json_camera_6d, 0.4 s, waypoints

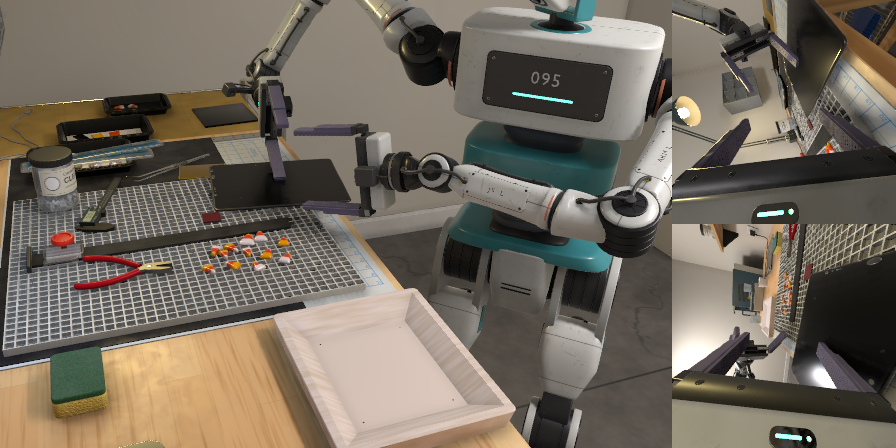R -111 -150 1419, 20 72 -67, -9 69 72, 126. L -54 -101 1298, -87 -6 48, 10 95 31, 128. Camera 638, 2 -88 -47
{"right": {"position": [-0.111, -0.150, 1.419], "rotation": [-0.975, 0.084, -0.208, -0.094, 0.692, 0.716], "gripper": 0.126}, "left": {"position": [-0.054, -0.101, 1.298], "rotation": [0.478, -0.316, 0.820, 0.101, 0.947, 0.306], "gripper": 0.128}}

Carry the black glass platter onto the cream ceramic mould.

{"right": {"position": [-0.103, -0.129, 1.396], "rotation": [-0.971, 0.091, -0.219, -0.097, 0.693, 0.714], "gripper": 0.128}, "left": {"position": [-0.055, -0.100, 1.297], "rotation": [0.478, -0.317, 0.819, 0.103, 0.946, 0.306], "gripper": 0.128}}
